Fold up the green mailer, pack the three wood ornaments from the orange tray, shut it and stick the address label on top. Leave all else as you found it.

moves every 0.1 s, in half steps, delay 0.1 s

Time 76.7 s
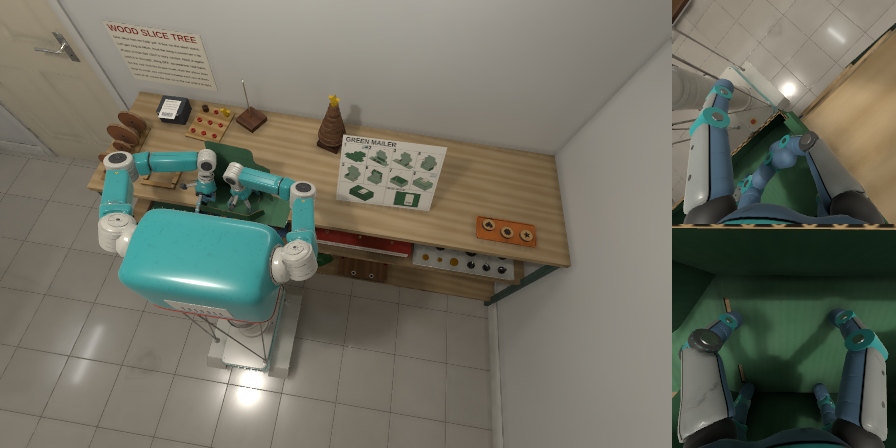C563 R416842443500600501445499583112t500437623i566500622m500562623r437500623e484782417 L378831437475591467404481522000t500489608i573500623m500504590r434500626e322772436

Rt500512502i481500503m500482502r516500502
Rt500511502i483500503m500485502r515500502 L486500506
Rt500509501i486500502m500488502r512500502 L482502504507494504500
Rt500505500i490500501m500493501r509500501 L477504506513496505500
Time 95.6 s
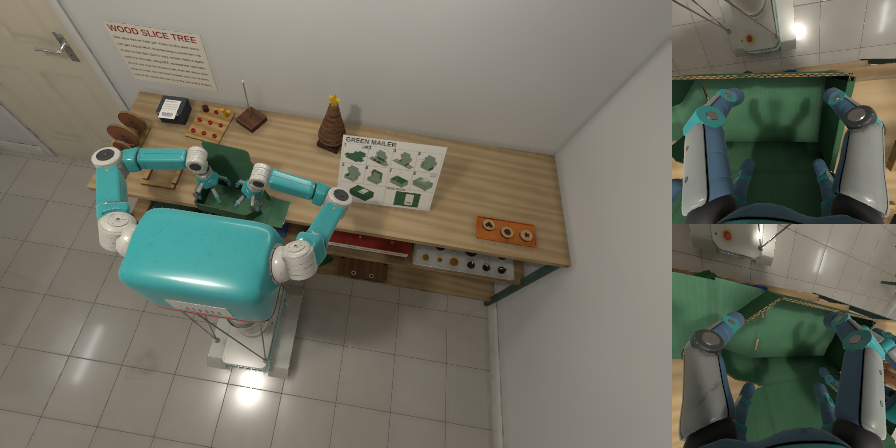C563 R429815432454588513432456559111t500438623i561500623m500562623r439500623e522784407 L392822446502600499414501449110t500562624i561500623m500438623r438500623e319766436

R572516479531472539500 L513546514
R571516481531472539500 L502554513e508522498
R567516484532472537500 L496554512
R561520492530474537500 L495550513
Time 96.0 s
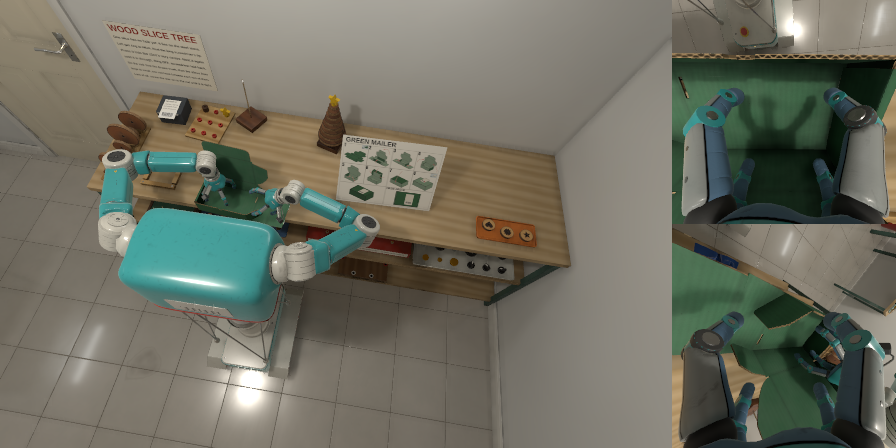C563 R445819427425563518442423528111t500438623i561500623m500562623r439500623e545789382 L393835450500600500415500447110t500562624i561500623m500438623r438500623e322771436

R545538513528480533500 L491542513
R529550531526488527500 L486532513
R515536524517494516500 L491518509
L496504503
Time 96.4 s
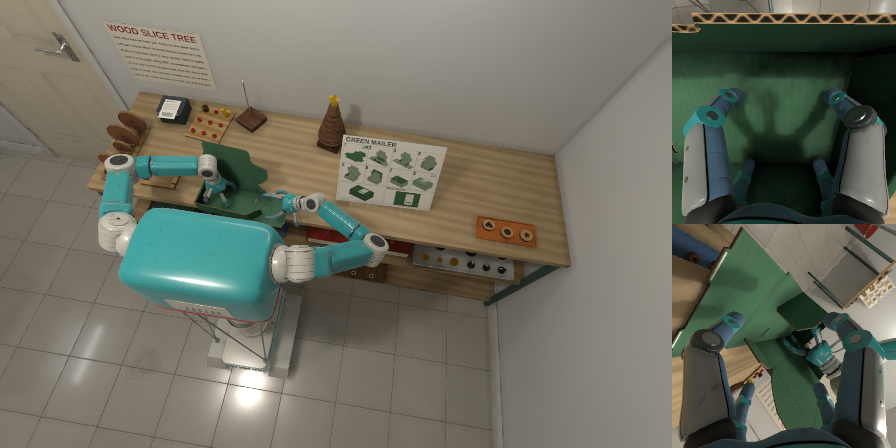C563 R450827432414547520455412513111t500438623i561500623m500562623r439500623e547795370 L391841452500600500415500447110t500562624i561500623m500438623r438500623e322774435

hold
hold
hold
R498498499502500501500
L499496497
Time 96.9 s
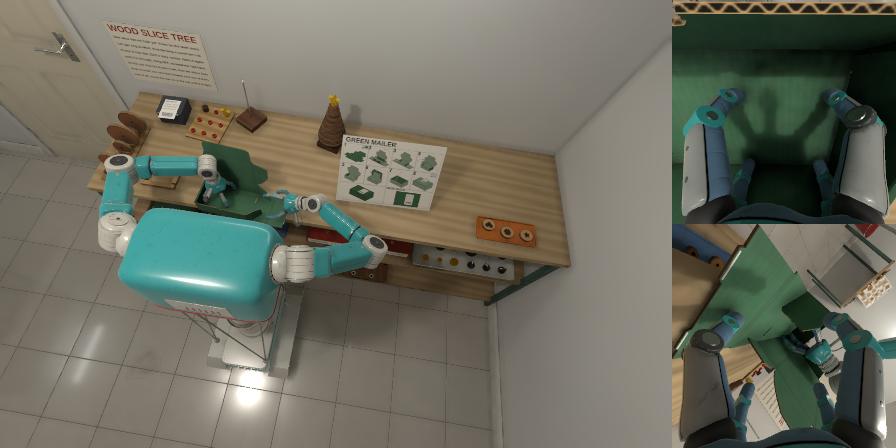C563 R450827432414547520455412512111t500438623i561500623m500562623r439500623e547795370 L391841452500600500415500447110t500562624i561500623m500438623r438500623e322774435

R501498498500500500500
hold
hold
hold
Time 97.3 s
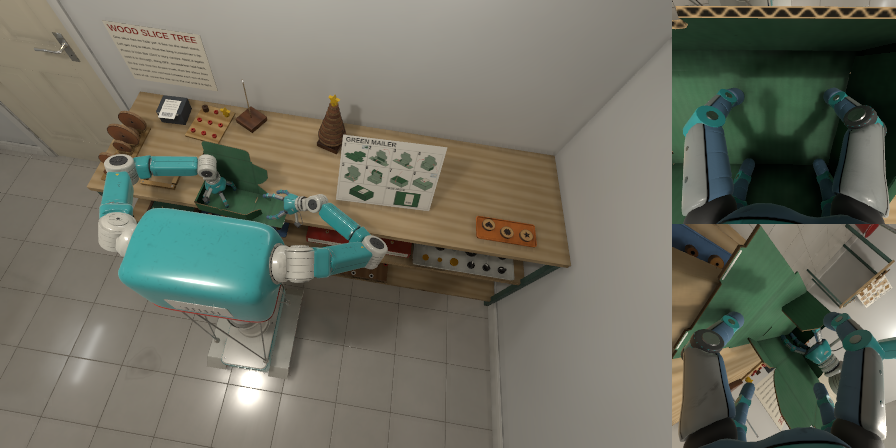C563 R450827432414547520455412512111t500438623i561500623m500562623r439500623e547795370 L391841452500600500415500447110t500562624i561500623m500438623r438500623e321774435

L501500498
L501506498
L499510497
L499512497
L499514497
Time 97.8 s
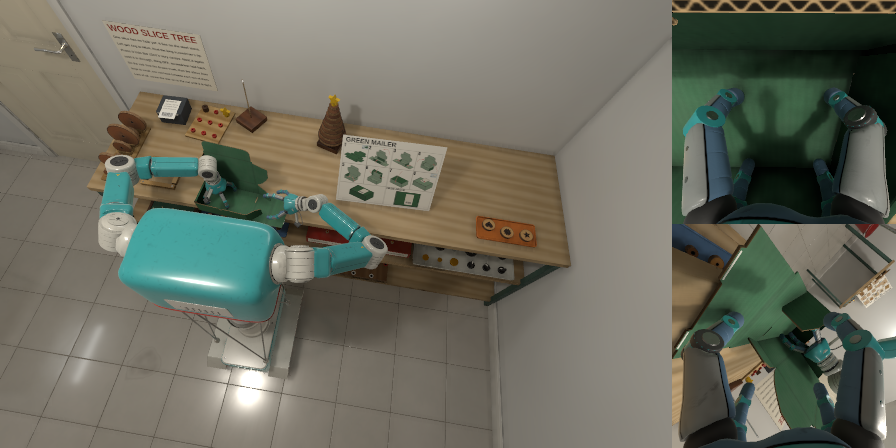C563 R450827432414547520455412512111t500438623i561500623m500562623r439500623e547795370 L391842452500600501415500447110t500562623i562500623m500438623r438500623e322775434

L498518499
L498522499
hold
R499498502 Lt500499500
hold
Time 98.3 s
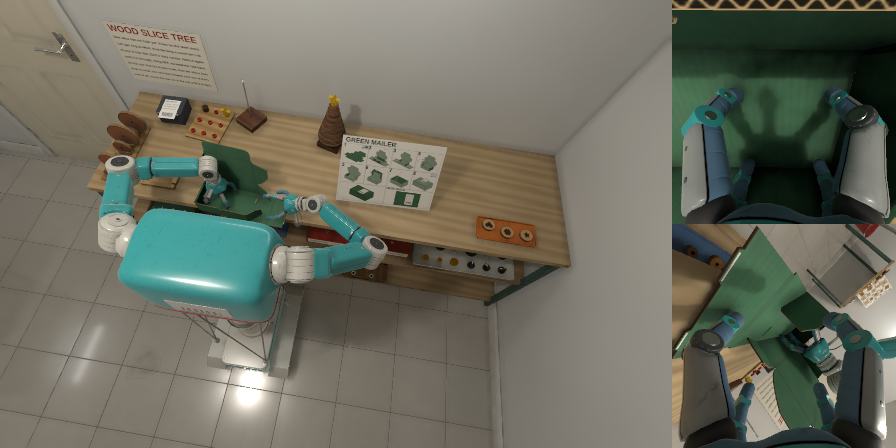C563 R450827432414547520455412512111t500438623i561500623m500562623r439500623e547795370 L391842452500600501415500447111t500562623i562500623m500438623r438500623e322775434

hold
Rt500517501i503500501m500486502r496500501 L498524499r501500501
Rt500527502m500484502 L498526499
Rt500519503i504500500m500484501r496500500 L499530497i500500501
Rt500525497i505500500m500484500r494500500 Lt500498500
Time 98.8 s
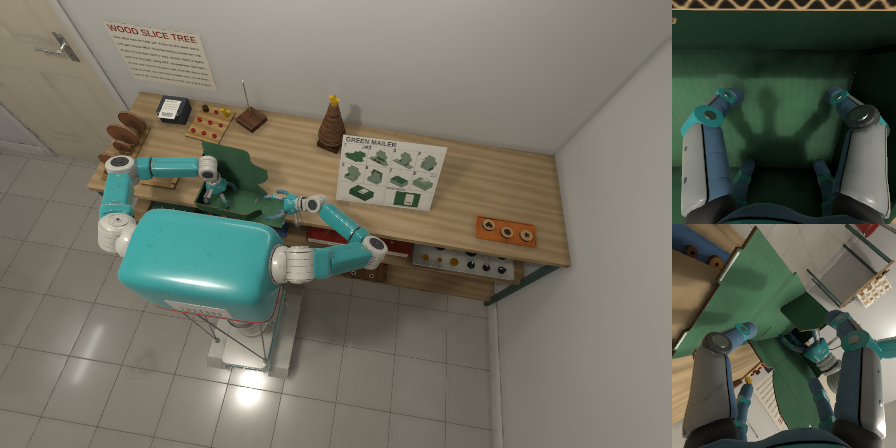C563 R450826432414547521455412512075t500460626i565500624m500548625r434500624e547795370 L391842452500600501415500447111t500563623i562500623m500438623r438500623e322775434

Rt500530489i506500499m500484499r494500499
Rt500529486i505500499m500485498r494500498
Rt500525484i506500498r494500498 Lt500498501
Rt500518488i505500499m500494499
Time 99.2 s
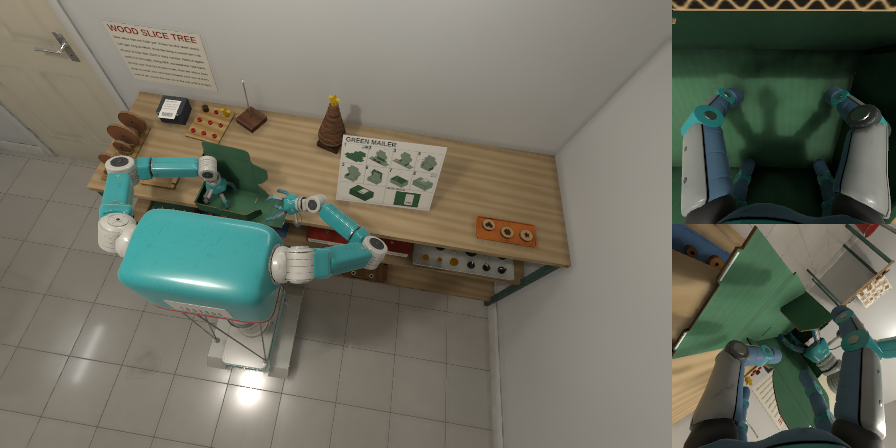C563 R450826432414547521455412512024t500494612i571500623m500531623r427500622e547795370 L391842452500600501415500447111t500563623i562500623m500438623r438500623e322775434

Rt500515490i505500499 Lt500497501r502500501
Rt500513492
Rt500512491
Rt500512487 Li500500502
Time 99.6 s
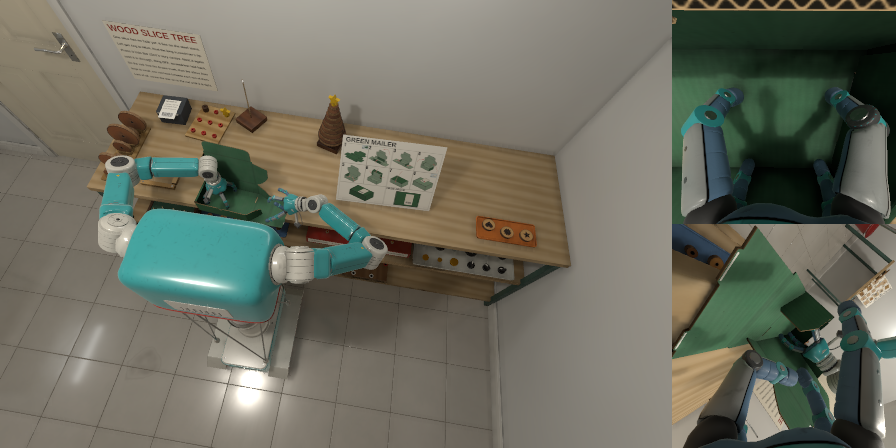C563 R450826432414547521455412512000t500515598i576500622m500528623r424500622e547795370 L391842452500600501415500447111t500562623i562500623m500438623r438500623e322775434

Rt500511485
hold
R500500504 Lt500496501
R501500507 Lr502500502
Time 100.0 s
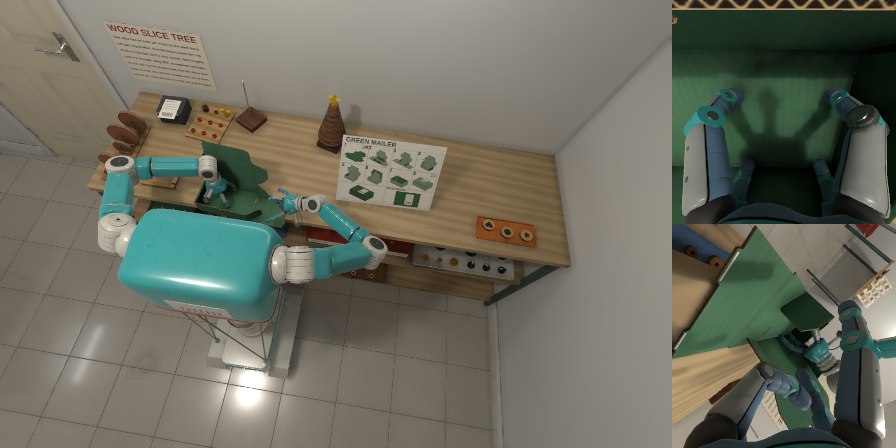C563 R450826432414547521455412512000t500523586i576500622m500528623r424500622e547795370 L391842452500600500415500447111t500562623i562500623m500438623r438500623e322775434

R500500504
hold
hold
Lr503500501
R490506506e495502509
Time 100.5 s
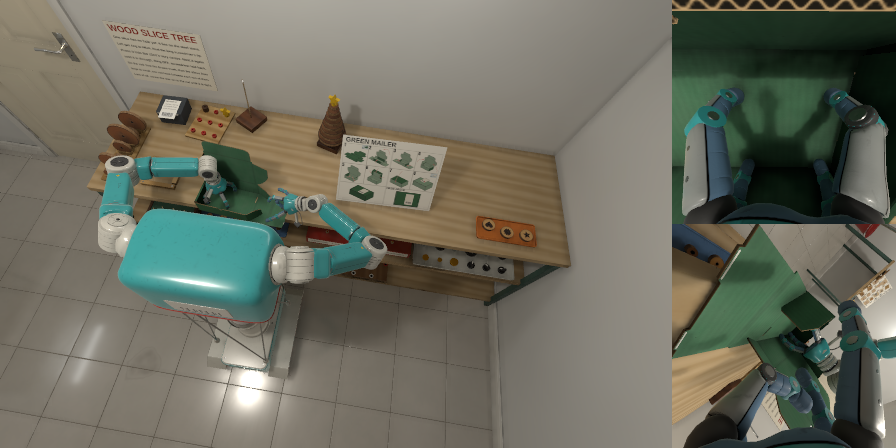C563 R450827432414547520455412511000t500524585i576500622m500528623r424500622e547795370 L391842452500600500415500447110t500562623i562500624m500438623r438500623e322775434

R472520510502498501500e481516519 Li500500501
R457528513501496503500e469526524 Li500500501
R451526515 Li499500500
R453520516 Li499500500
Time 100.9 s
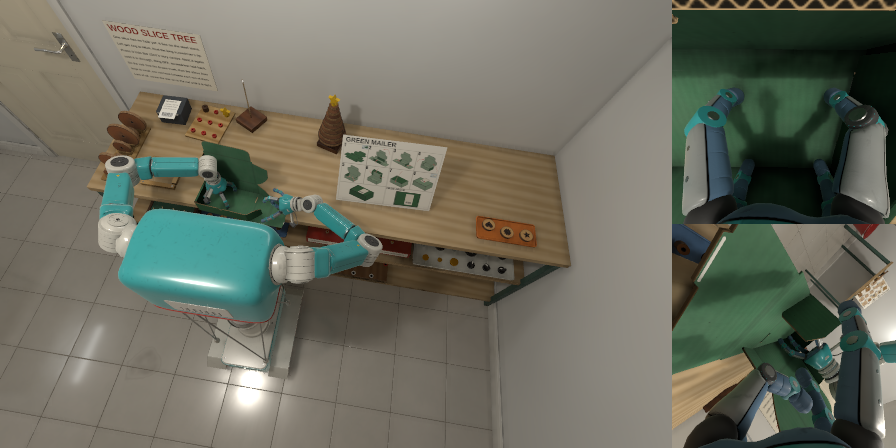C563 R442832434413545519456411510000t500524585i576500622m500528623r424500622e541800375 L391842452500600500415500447110t500562623i562500623m500438623r438500623e322775434

R455516512 Li499500500
R465512511 Li500500501r503500502
R481506506 Lt500497501i500500501m500501500
hold
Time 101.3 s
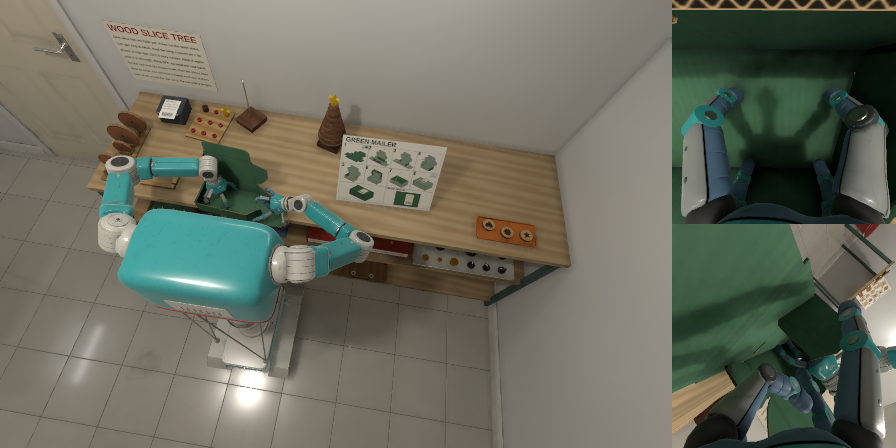C563 R435834436413545519456411510000t500524585i576500622m500528623r424500622e536803379 L391842452499600501415500447110t500562623i562500623m500438623r438500623e322775435

hold
Ri495500501r505500502
Rr507500502 Lr504500501
Ri490500503r511500504
Ri489500503r510500503
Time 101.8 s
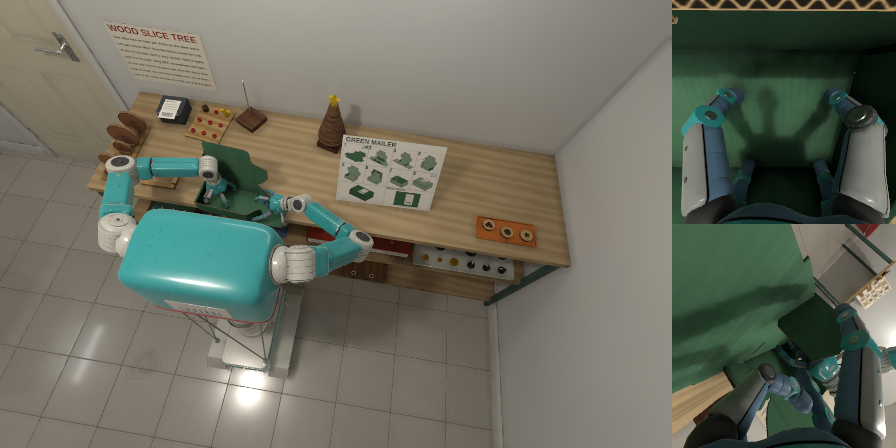C563 R435834436413545519456411510000t500524585i570500623m500528623r430500624e536803379 L391842452499600500415500447110t500562623i562500623m500438623r438500623e322775435

Ri490500503r509500502
Ri492500501r508500501
Ri494500500r508500501
Ri495500500r509500501
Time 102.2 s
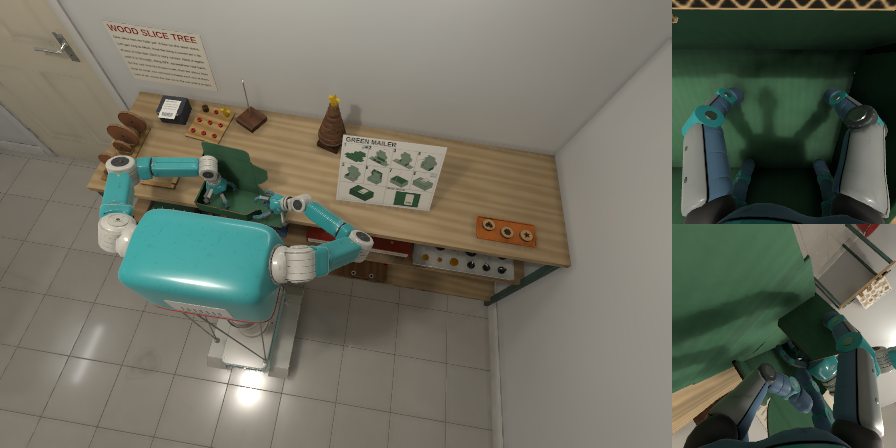C563 R435834436413545519456411510000t500524585i559500626m500528623r439500626e536803379 L391842452499600500415500447110t500562623i562500623m500438623r438500623e322775435

Ri494500500r510500501
Ri494500500r510500501
Ri495500499r509500500 Lt500497500i499500501
Ri495500499
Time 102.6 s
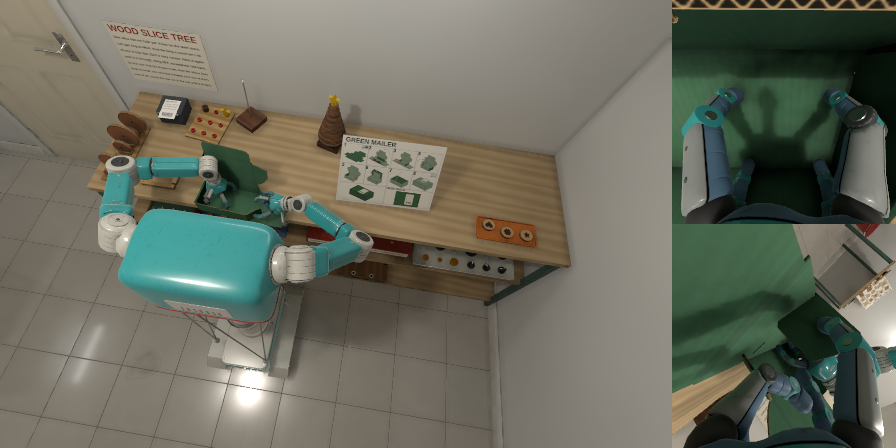C563 R435834436413545519456411510000t500524585i553500625m500528623r446500626e536803379 L391842452499600500415500447110t500562623i562500623m500438623r438500623e322775435

Rt500500499i495500499 Lm500501501
Rt500499498i495500499
Ri495500499r503500500 Lr505500502
Ri496500499 Li499500502
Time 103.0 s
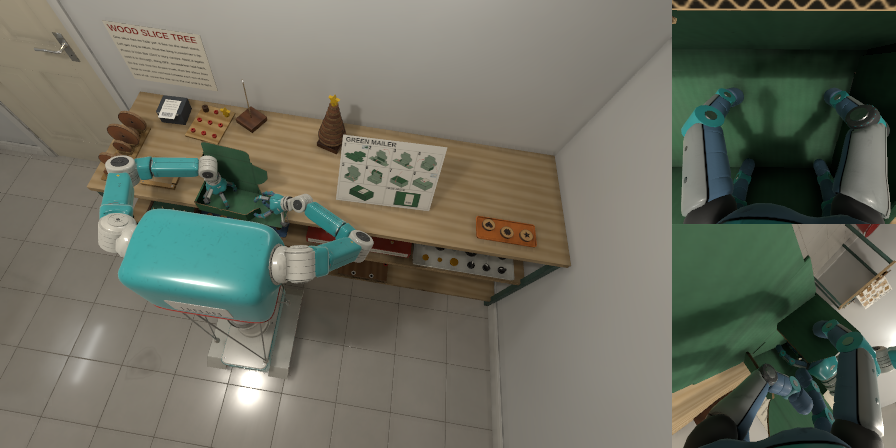C563 R435834436413545519456411510000t500523583i547500624m500528623r448500626e536803379 L391842452500600501415500447110t500562623i562500623m500438623r438500623e322776434

hold
hold
R496500503t500500501
R480500508t500501501 Lt500498501
